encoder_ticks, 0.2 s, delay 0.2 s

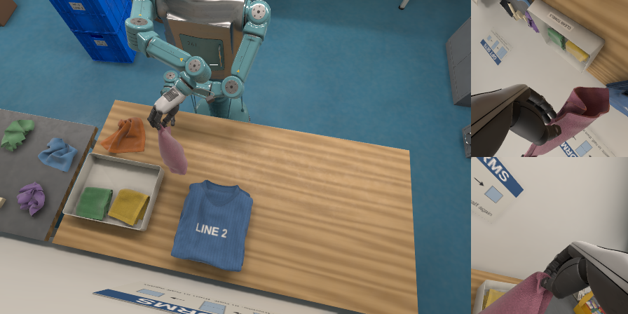R joints 115 -13 -96 55 42 -105 94, 623 1 1224, 42 -32 -85, 67 -51 53, 2, tips 14 43 122, 19 58 125, 5 60 125. L joints 64 -6 -92 88 -35 -98 -2, 531 -48 1046, 75 66 5, -66 75 0, 14, tips 15 -33 124, 21 -62 125, 4 -63 125. Torso joints 326. Base. Camera 980 336 1982, -36 -8 -93, -20 98 -1
3359,1895,953,2677,2528,854,3116,2,14,43,122,19,58,125,5,60,125,2776,1982,1004,3046,1654,931,2020,14,15,-33,124,21,-62,125,4,-63,125,326,0,0,2048

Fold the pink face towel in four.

3375,1897,964,2672,2532,856,3096,0,20,73,105,20,36,114,5,47,120,2711,1959,1039,3085,1589,909,2043,27,15,-25,124,21,-69,126,4,-69,126,326,0,0,2048
